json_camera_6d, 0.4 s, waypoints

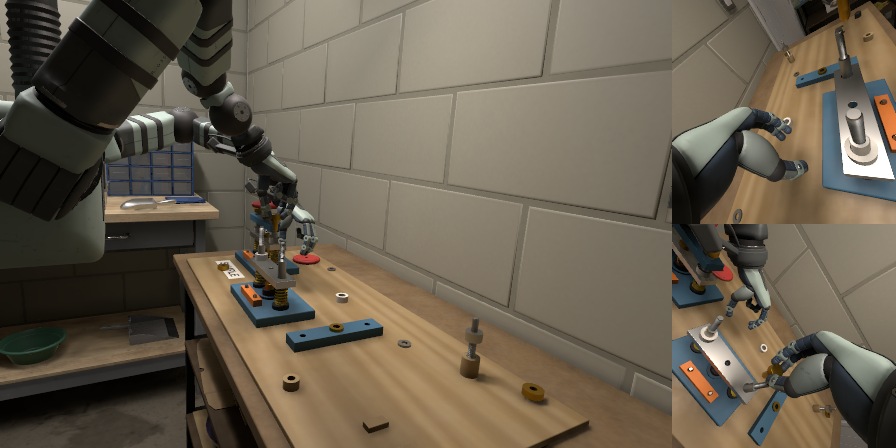R -117 -21 793, -6 98 19, 80 -7 60, 12, tips 13 26 105, 21 51 106, 5 51 105, -8 36 47. L -97 56 948, -15 99 -4, -91 -13 39, 41, tips 13 -12 105, 20 -66 105, 5 -67 105, -9 -34 56. Base. Camera 353, 6 -98 -19
{"right": {"position": [-0.117, -0.021, 0.793], "rotation": [-0.598, -0.185, 0.780, 0.799, -0.070, 0.597], "gripper": 0.012, "thumb": [0.013, 0.026, 0.105], "index": [0.021, 0.051, 0.106], "middle": [0.005, 0.051, 0.105], "ring": [-0.008, 0.036, 0.047]}, "left": {"position": [-0.097, 0.056, 0.948], "rotation": [-0.380, -0.097, -0.920, -0.912, -0.126, 0.390], "gripper": 0.041, "thumb": [0.013, -0.012, 0.105], "index": [0.020, -0.066, 0.105], "middle": [0.005, -0.067, 0.105], "ring": [-0.009, -0.034, 0.056]}, "base": [0.000, 0.000, 0.000]}

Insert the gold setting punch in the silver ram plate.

{"right": {"position": [-0.131, 0.032, 0.849], "rotation": [-0.472, -0.194, 0.860, 0.880, -0.040, 0.473], "gripper": 0.000, "thumb": [0.014, 0.038, 0.101], "index": [0.019, 0.044, 0.104], "middle": [0.005, 0.047, 0.103], "ring": [-0.008, 0.036, 0.047]}, "left": {"position": [-0.097, 0.057, 0.949], "rotation": [-0.380, -0.096, -0.920, -0.912, -0.126, 0.390], "gripper": 0.042, "thumb": [0.013, -0.012, 0.105], "index": [0.020, -0.066, 0.105], "middle": [0.005, -0.066, 0.105], "ring": [-0.009, -0.034, 0.055]}, "base": [0.000, 0.000, 0.000]}
